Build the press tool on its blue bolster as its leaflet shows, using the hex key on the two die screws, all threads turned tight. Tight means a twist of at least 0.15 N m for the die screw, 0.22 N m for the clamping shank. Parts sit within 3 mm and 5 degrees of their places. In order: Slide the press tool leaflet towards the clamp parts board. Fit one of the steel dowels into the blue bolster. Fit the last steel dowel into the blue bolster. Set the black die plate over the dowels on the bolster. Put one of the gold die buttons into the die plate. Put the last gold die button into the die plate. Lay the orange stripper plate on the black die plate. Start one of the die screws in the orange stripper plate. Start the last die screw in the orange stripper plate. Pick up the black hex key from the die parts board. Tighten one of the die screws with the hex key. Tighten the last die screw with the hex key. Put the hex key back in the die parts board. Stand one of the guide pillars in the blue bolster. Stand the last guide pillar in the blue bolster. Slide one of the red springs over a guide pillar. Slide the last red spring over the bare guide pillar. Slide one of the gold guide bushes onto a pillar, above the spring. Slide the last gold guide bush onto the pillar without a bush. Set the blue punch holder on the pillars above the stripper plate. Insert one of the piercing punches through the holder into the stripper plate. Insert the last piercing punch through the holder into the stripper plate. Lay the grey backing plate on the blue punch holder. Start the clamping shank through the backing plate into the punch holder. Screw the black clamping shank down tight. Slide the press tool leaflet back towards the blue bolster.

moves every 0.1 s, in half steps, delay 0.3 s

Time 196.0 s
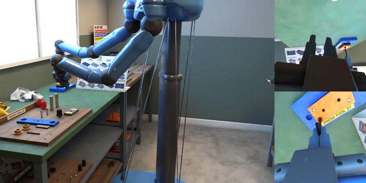C514 R349601763501600500567500574005e421552729 L385601658501579561406479528022e461573605

R500500500500608500500
R500500500500608500500
R499500502500606500500
R499500502500606500500
R500500500502608501500
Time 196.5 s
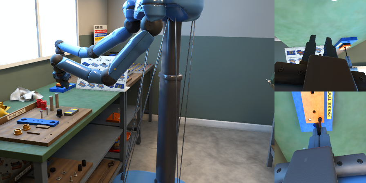C514 R349601763500600499598500481005e421551729 L385601658501579561406479528022e461573605

R500500500503608499500
R499500502500608500500
R499500502500608500500
R500500500500598500500
R500498500500554500500
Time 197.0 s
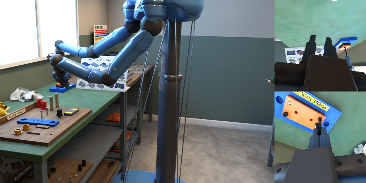C514 R349601763500600500535500406005e421551729 L385601658501579561406479528022e461573605

R500496500500508500500
R500488500
R500480500502490501500
R500484500502454501500
R503494499500414500500
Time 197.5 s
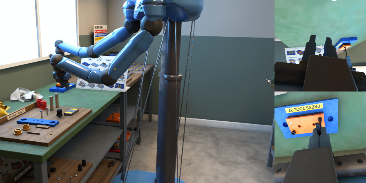C514 R349601763500600499483499401005e421551729 L385601658501579561406479528022e461573605

R501500498498398499500
R500502500500396500500
R500500500500394500500
R501500498500394500500
R501498498500394500500
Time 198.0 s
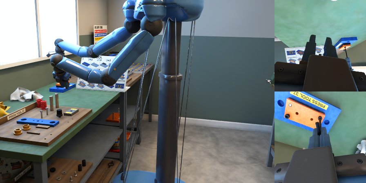C514 R349598763500600500545500411005e420551729 L385601658501579561406479528022e461573605

R503500499500394500500
R503500499500394500500
R502500501500394500500
R500498500500394500500
R502498501500396500500
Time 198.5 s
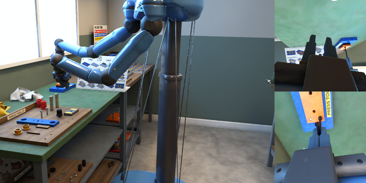C514 R349599763500600500600500491005e420551729 L385601658501579561406479528022e461573605

R503500499500394500500
R503500499500394500500
R500500500500394500500
R500500500501394498500
R502498501500394500500
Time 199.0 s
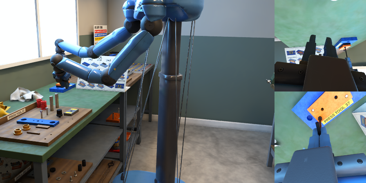C514 R349599763500600500561500580005e421552729 L385601658501579561406479528022e461573605

R502498501500394500500
R501500503500394500500
R500500500500394500500
R500500500500394500500
R500500500500394500500
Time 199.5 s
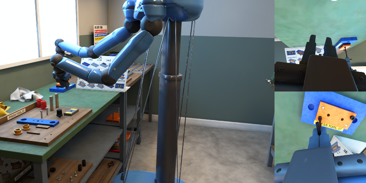C514 R349599763500600500465500594005e421552729 L385601658501579561406479528022e461573605

R500500500500394500500
R500500500500394500500
R500498500500394500500
R500500500500402500500
R500502500499438502500
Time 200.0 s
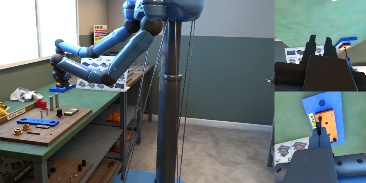C514 R349599763500600500402500520005e421551729 L385601658501579561406479528022e461573605

R500504500
R500504500
R500502500500500500500
R500502500
R500504500
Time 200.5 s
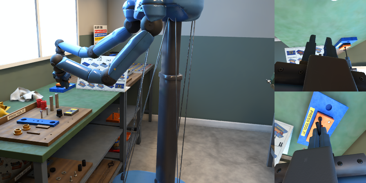C514 R349600763500600500407500463005e421552729 L385601658501579561406479528022e461573605

hold
R500506500
hold
hold
R500500500
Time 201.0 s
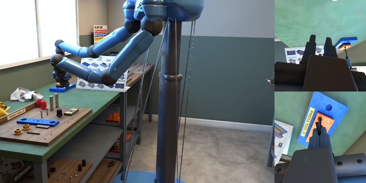C514 R349600763500600500407500463005e421551729 L385601658501579561406479528022e461573605

R500494500
hold
hold
R500500500
R500502500
R500504500
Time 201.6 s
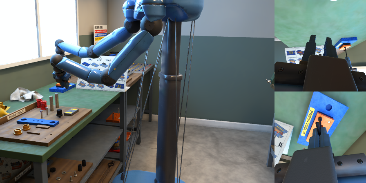C514 R349600763500600499407500463005e421551729 L385601658501579561406479528022e461573605

hold
R500504500
hold
R502506501
hold
R500506500
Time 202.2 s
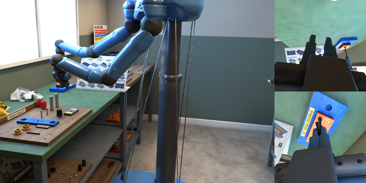C514 R349600763500600500407500463005e421551729 L385601658501579561406479528022e461573605

hold
R500506500500506500500
R502504501500544500500
R502504501500584500500
R502502501500600500500
R501502498500604500500
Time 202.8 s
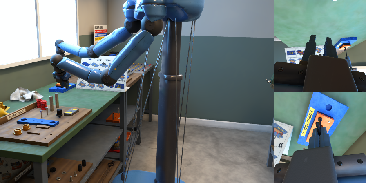C514 R349600763499600500406499465005e421551729 L385601658501579561406479528022e461573605

R500500500500606500500
R500500500500604500500
R500500500500604500500
R500500500500604500500
R500500500500604500500
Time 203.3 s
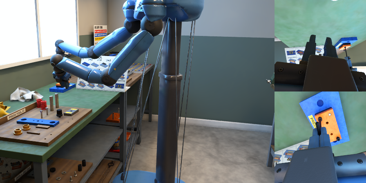C514 R349600763500600500414499552005e421552729 L385601658501579561406479528022e461573605

R500500500500604500500
R500500500500604500500
R500500500500604500500
R500500500500604500500
R500500500502604501500
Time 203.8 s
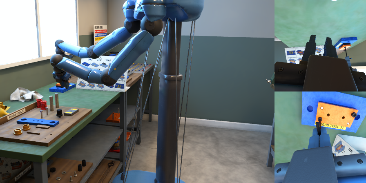C514 R349601763500600500496500600005e421552729 L385601658501579561406479528022e461573605

R500500500502604501500
R500500500500604500500
R499500502500604500500
R499500502500604500500
R499500502502604501500
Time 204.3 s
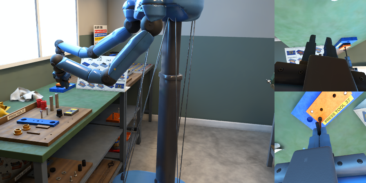C514 R349601763500600500582500558005e421552729 L385601658501579561406479528022e461573605

R500500500502604501500
R500500500502604501500
R499500502500596500500
R499500502500560500500
R500500500500522500500
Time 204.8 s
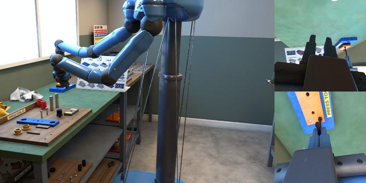C514 R349601763500600500593500463005e421551729 L385601658501579561406479528022e461573605

hold
hold
R499498502501522503500
R499498502501538503500
R499498502502528501500
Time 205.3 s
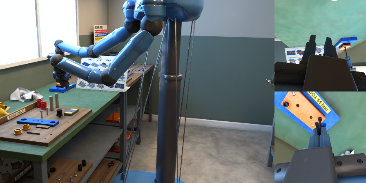C514 R349601763501600500568499426005e420551729 L385601658501579561406479528022e461573605

hold
hold
R500498500501514503500
R500498500501522503500
hold
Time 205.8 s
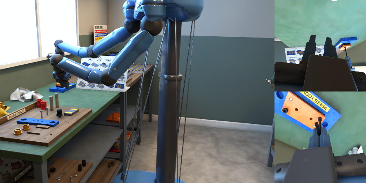C514 R349601763501600500554499416005e420551729 L385601658501579561406479528022e461573605

R499498502500508500500
hold
R500498500501504503500
hold
hold
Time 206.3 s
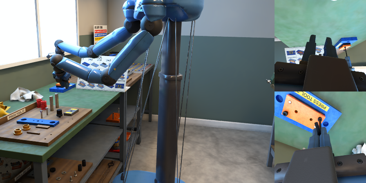C514 R349601763501600499547499412005e420551729 L385601658501579561406479528022e461573605

hold
hold
R499498502502514501500
R499498502502522501500
R499498502501516503500
hold
